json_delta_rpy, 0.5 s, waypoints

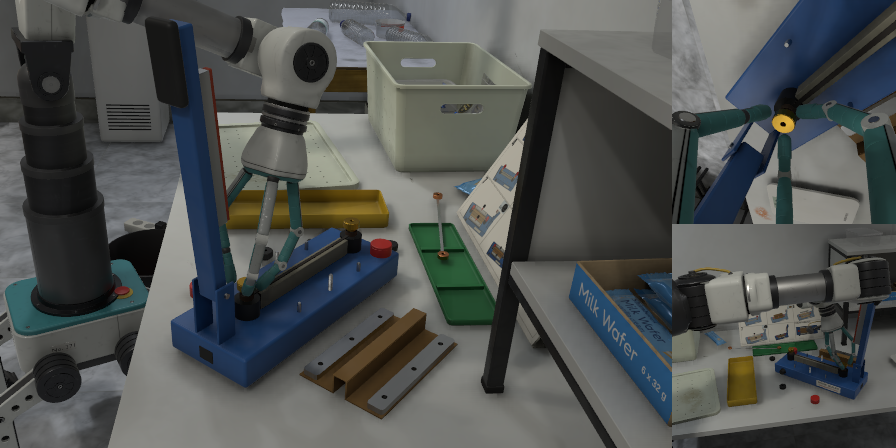R 116 -726 801, -31 -14 -94, 58 -81 -8, 31, tips 0 -22 199, 19 11 199, -18 11 200. Base. Camera -184 -1440 1282, 46 76 -45, 87 -50 4

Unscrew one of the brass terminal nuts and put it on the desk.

{"arm": {"position": {"x": 0.0, "y": 0.0, "z": -0.1}, "rotation": {"roll": -12.6, "pitch": -19.8, "yaw": -66.9}, "thumb": {"thumb_x": 0.0, "thumb_y": -0.1, "thumb_z": 0.0}, "index": {"index_x": 0.1, "index_y": 0.0, "index_z": -0.1}, "middle": {"middle_x": -0.1, "middle_y": 0.0, "middle_z": 0.1}}, "base": {"forward": -0.1, "left": -0.1, "turn_left": 0.0}}
